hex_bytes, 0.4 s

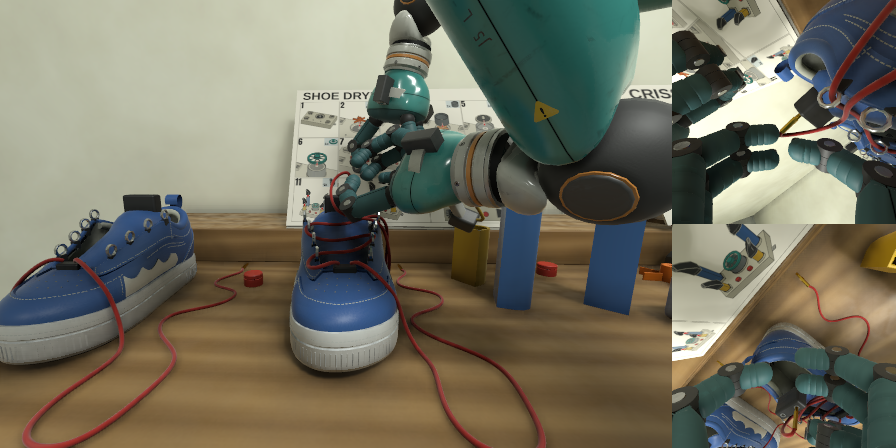R 61 15 429, -22 98 3, 70 18 -69, 17, tips 0 -18 129, 12 17 130, -12 17 130. L 21 3 363, -61 3 79, -56 69 -46, 6, tips 0 12 129, 12 -12 130, -12 -11 130. Base. Head 0 10. Camera 157, 0 17 98, 100 0 0

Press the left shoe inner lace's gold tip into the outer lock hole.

800800800800800800DC78008008008008008008008008007807BC80B8267BDB27F3B8007F98078007F58078007F37FB800800800800800
